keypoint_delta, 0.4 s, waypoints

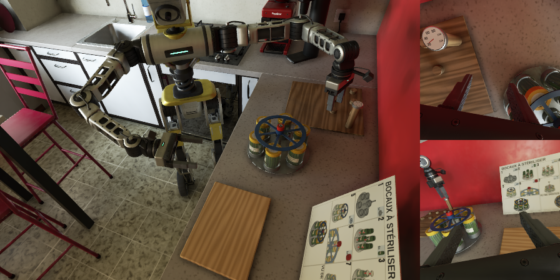R -108 615 529, 98 11 -14, -14 0 -99, 95. L 418 656 766, 5 100 -7, -75 0 -66, 58. Base. Camera 1725, -7 73 68, 99 10 0

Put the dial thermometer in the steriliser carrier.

R500500500 L610502540509498491508498492 B500500500
